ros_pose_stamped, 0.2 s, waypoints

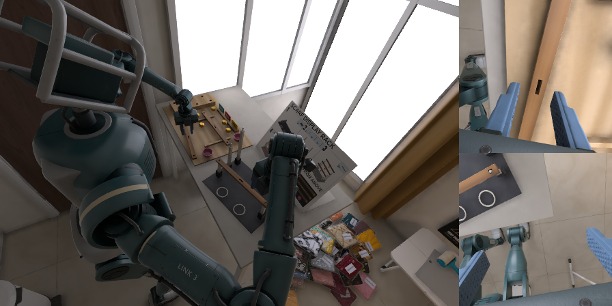R 379 -300 328, -1 -2 -100, 1 -100 2, 110. L 379 324 56, -1 0 -100, 98 -18 -1, 36. Base. Camera 100 -507 869, 37 56 -74, 87 -48 8
right_pose: {position: {x: 0.3792, y: -0.2999, z: 0.3277}, orientation: {x: 1.000, y: 0.005, z: -0.004, w: 0.009}}
right_gripper: {position: 0.1100}
left_pose: {position: {x: 0.3790, y: 0.3243, z: 0.0565}, orientation: {x: -0.769, y: -0.639, z: 0.003, w: 0.003}}
left_gripper: {position: 0.0361}
base: {forward: 0.0000, left: 0.0000, turn_left: 0.000}

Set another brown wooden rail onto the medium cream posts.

left_pose: {position: {x: 0.3807, y: 0.3222, z: 0.0630}, orientation: {x: -0.769, y: -0.639, z: 0.003, w: 0.002}}
base: {forward: 0.0000, left: -0.0001, turn_left: 0.000}
